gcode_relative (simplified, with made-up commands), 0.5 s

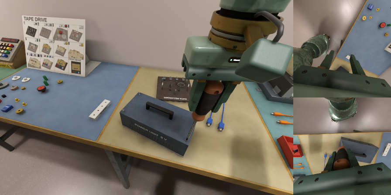R 375 -113 1074, 0 1 -100, 5 100 1, 33. L 438 362 1123, -1 -1 -100, 100 0 -1, 50. Base. Head 0 43. Camera 204 0 1253, 73 0 -68, 0 -100 0

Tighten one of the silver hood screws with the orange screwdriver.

T1 G91 G1 X0.7 Y2.0 Z-0.1 A-0.1 B0.1 C-56.8 S0.0
